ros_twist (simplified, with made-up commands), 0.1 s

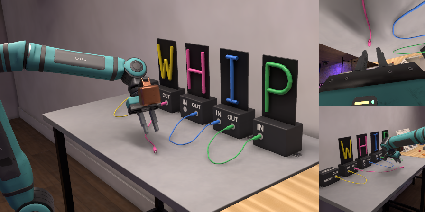R 486 -167 68, 5 -62 -78, 100 8 0, 27. Camera 108 -1462 579, 29 91 -30, 94 -32 -6

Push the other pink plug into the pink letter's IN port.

twist: {linear: {x: -0.009, y: -0.066, z: -0.084}, angular: {x: 0.00, y: -0.01, z: -0.47}}
gripper: {position: 0.027}
